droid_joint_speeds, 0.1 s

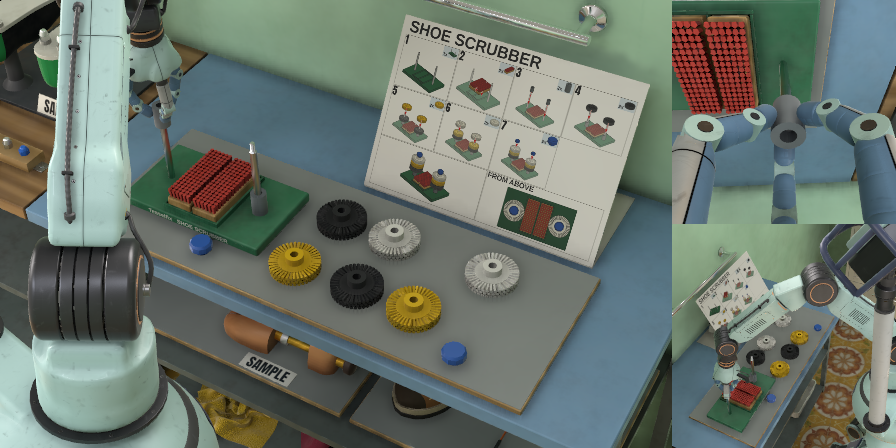R joints -45 36 88 -8 46 -21, 400 407 181, 6 5 -100, 32 94 7, 21, tips 0 -15 146, 17 10 146, -17 10 146. Torso joints 280. Base. Camera -464 -836 1274, 52 52 -68, 68 -73 -4

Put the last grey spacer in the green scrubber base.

[-0.10, 0.09, 0.02, -0.42, -0.04, 0.39, 0.96, 0.000, 0.000, 0.000, 0.000, 0.000, 0.000, 0.000, 0.000, 0.000, 0.000, 0.000, 0.000, 0.00]
